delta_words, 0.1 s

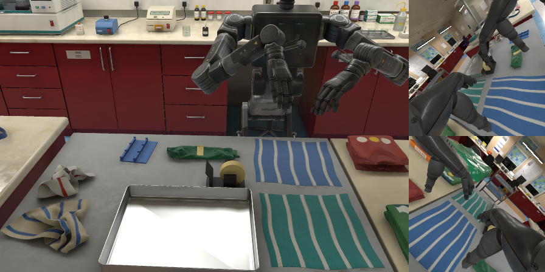R 266 501 1100, 0 100 -8, 13 -8 -99, 96, tips 15 -11 123, 21 105 125, 4 105 125, -12 105 121, -28 102 104. L 401 510 1040, -21 97 -14, 80 25 54, 96, tips 15 10 124, 21 -104 125, 4 -104 125, -13 -105 122, -28 -103 103. Base. Camera 1520, 0 51 86, 100 0 0

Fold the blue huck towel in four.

R left 10 down 10 near 8 cw 1t500502501i500496501m500499500r500497500l500499500 L right 5 down 4 near 1 tipaway 1 ccw 5 tipright 1 close 2t500496501i500502501m500501500r500502500l500501501 B500500500
